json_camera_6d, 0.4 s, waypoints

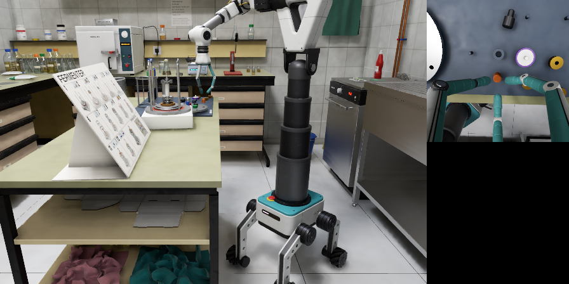R -53 -278 1749, 1 95 30, 48 -27 84, 30, tips 0 -21 199, 18 11 200, -19 11 199. Base. Camera 1157, 0 -95 -30
{"arm": {"position": [-0.053, -0.278, 1.749], "rotation": [-0.877, -0.139, 0.461, 0.481, -0.266, 0.835], "gripper": 0.030, "thumb": [0.000, -0.021, 0.199], "index": [0.018, 0.011, 0.200], "middle": [-0.019, 0.011, 0.199]}, "base": [0.000, 0.000, 0.000]}

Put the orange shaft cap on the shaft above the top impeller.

{"arm": {"position": [-0.053, -0.234, 1.761], "rotation": [-0.886, -0.136, 0.444, 0.465, -0.268, 0.844], "gripper": 0.030, "thumb": [0.000, -0.021, 0.199], "index": [0.018, 0.010, 0.200], "middle": [-0.019, 0.011, 0.199]}, "base": [0.000, 0.000, 0.000]}
